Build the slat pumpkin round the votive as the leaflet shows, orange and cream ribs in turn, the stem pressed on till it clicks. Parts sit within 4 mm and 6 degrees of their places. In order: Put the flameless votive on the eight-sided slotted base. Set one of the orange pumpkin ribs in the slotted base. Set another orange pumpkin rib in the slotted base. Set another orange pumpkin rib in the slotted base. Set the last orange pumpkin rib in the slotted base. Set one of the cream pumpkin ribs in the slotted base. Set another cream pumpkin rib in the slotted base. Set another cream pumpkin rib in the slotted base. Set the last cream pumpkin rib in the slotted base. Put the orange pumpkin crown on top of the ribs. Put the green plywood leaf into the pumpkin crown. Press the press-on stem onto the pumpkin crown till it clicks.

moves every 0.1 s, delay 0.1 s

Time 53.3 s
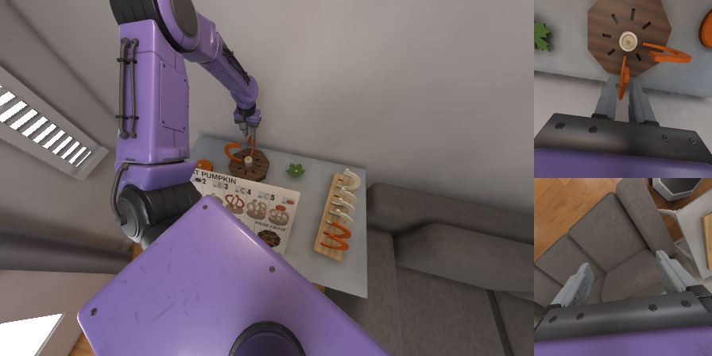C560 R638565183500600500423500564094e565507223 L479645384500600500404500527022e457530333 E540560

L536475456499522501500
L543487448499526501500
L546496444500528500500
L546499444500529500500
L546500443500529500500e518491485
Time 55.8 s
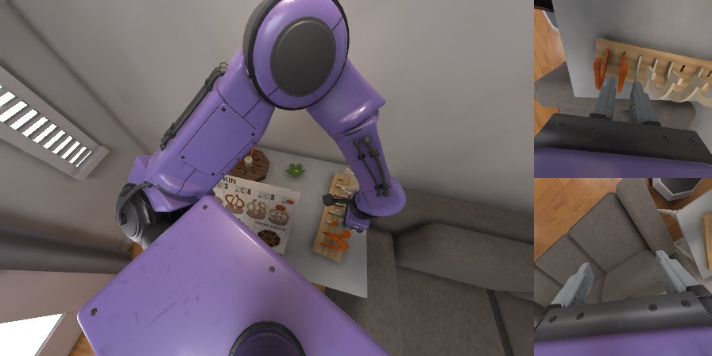C560 R638565183500600500423500564094e565507223 L558644289500600500538500592025e503526300 E540560

L499508500e504506504
L499517500e507512507
L500526500e511519510
L500530500e512522511
L500528500e511522511
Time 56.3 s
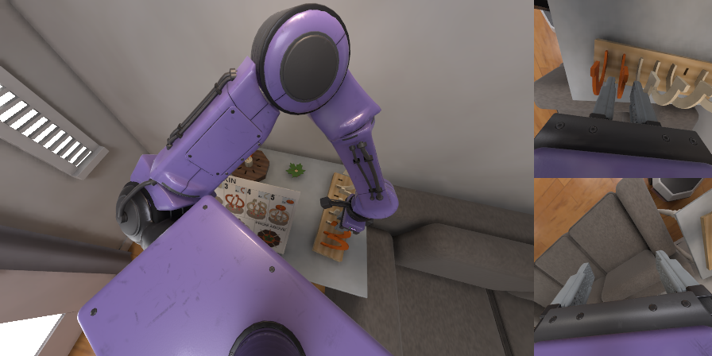C560 R638565183500600500423500564094e565507223 L558650289500600500538500592025e505529302 E540560

L500522500e508518511
L500513500e504511507
Le501505504
hold
hold
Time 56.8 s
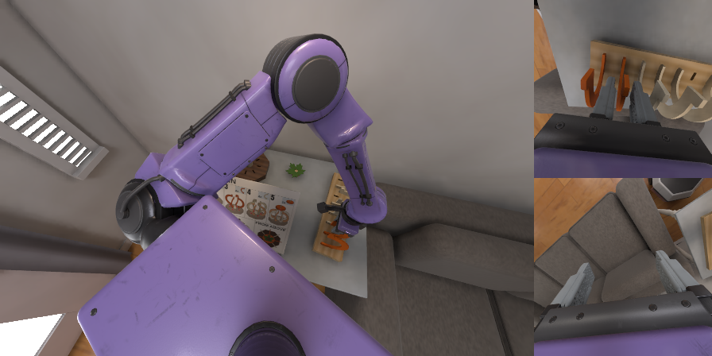C560 R638565183500600500423500564094e565507223 L558658289500600500538500592025e508537306 E540560

hold
L500500500500500500475
hold
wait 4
L499490500
L498480501
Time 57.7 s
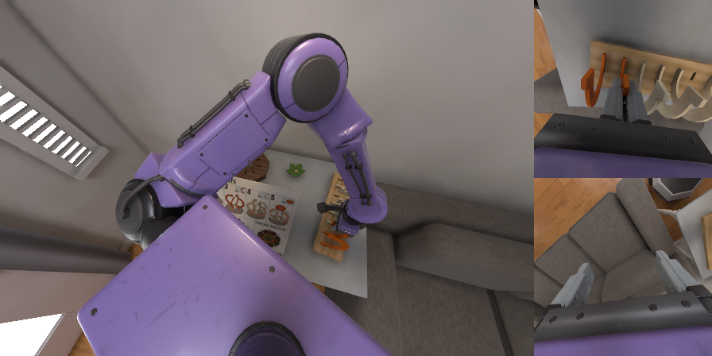C560 R638565183500600500423500564094e565507223 L558657289500600500538500592009e508537306 E540560

L495467503
L490461505
L477457514
L464456523
L455457535
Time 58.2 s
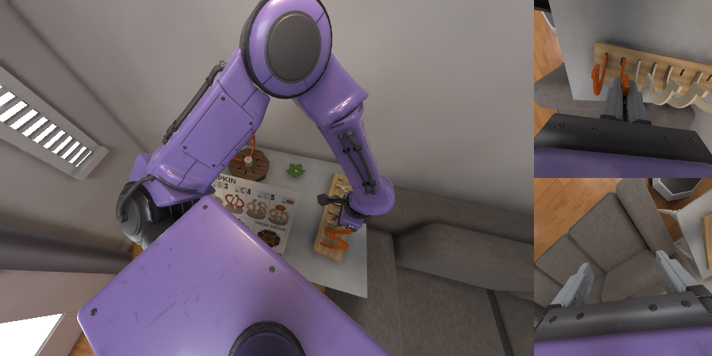C560 R638565183500600500423500564094e564507223 L554644291501600500538500592009e499527308 E540560

L454460544e436476525
L456463551500499501500e434484526
L459468556500498501500e436491523
L461480560500497501500e444499521
L463495564500496501500e453507521
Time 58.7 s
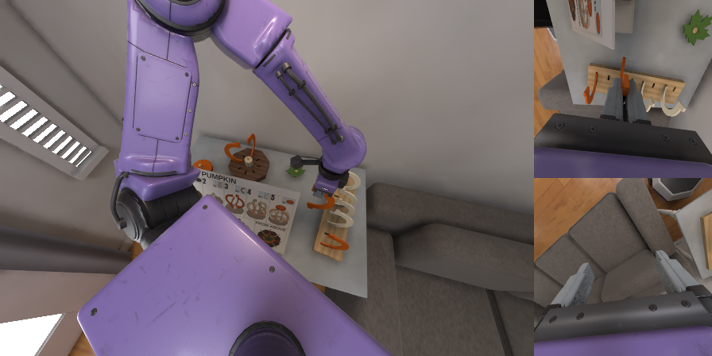C560 R638565183500600500423500564094e565507223 L535626310501600500537500593009e471517318 E540560

L464508566501496501500e463514522
L465516567501496501500e468518522
L464519567501496501500e471520521
L462520566501496501500e472522520
L458520563501497501500
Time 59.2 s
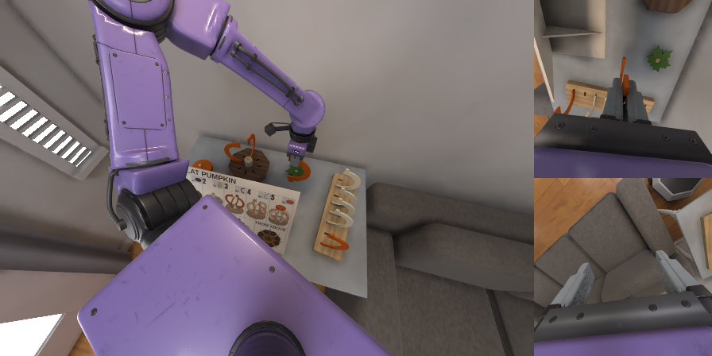C560 R638565183500600500423500564094e565507223 L519628339501600499532500595009e453522328 E540560

L454520560501497501500
L450521553501497501500
L448521545501496500500e466521507
L452523533e469520505
L459525522501498501500e476518505
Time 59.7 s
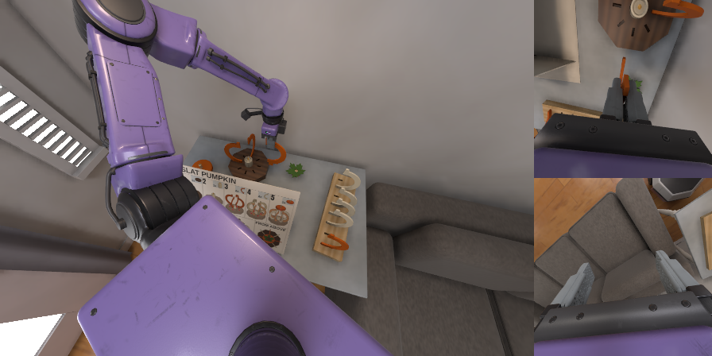C560 R638565183500600500423500564094e565507223 L499637364500600500527500596009e439532334 E540560

L472526513501499501500e489514505
L483523506500499501500
L493515503
hold
hold
